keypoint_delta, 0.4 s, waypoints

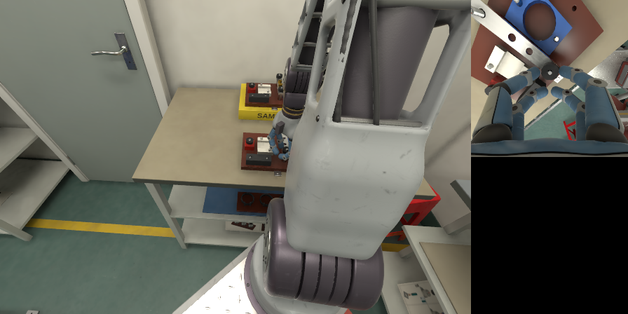R 153 468 450, 0 100 1, 61 0 -79, 29, tips 18 -22 147, 18 23 147, -18 10 143, -18 -10 143. Base. Camera 543, 0 74 67, 100 0 0

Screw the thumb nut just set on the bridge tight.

R516500492478501455524500544t501499500i500500499m500511503r500490503 B500500500
